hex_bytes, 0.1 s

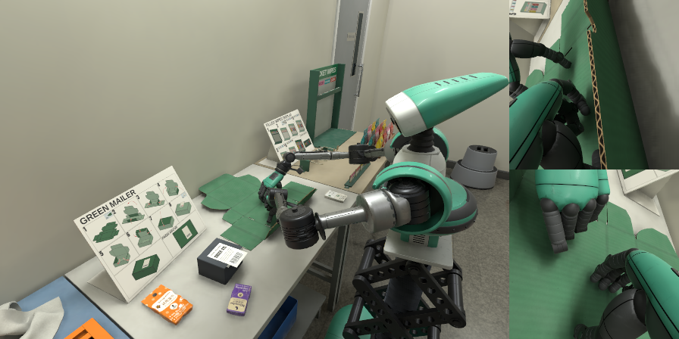R 79 741 1204, -2 100 2, -82 0 -57, 56, tips 15 13 124, 20 85 125, 4 82 125, -12 85 122, -28 87 109. L 68 758 1080, -32 94 11, -30 1 -95, 29, tips 15 -16 107, 16 -77 107, 6 -44 74, -10 -40 66, -22 -39 59. Base. Camera 758, 0 43 90, 100 1 0

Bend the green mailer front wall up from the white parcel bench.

7FC7F976F80080C8077558037E97FF80080080080080080080080080080080080080980581D7F97FE804B098008008008008008008008008008008008008008008007FD804802
